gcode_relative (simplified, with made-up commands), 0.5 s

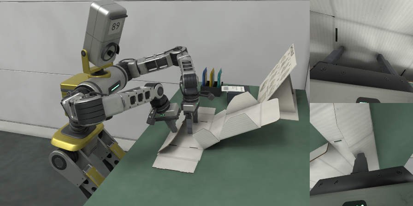R 409 -86 58, 26 35 -90, -96 7 -25, 0. L 455 48 15, 7 0 -100, 2 -100 0, 100. Base. Camera 750 -1189 661, -33 86 -39, 94 34 -4

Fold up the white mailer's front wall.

T1 G91 G1 X-39.2 Y1.8 Z19.0 A-0.5 B1.1 C0.3 S0.3
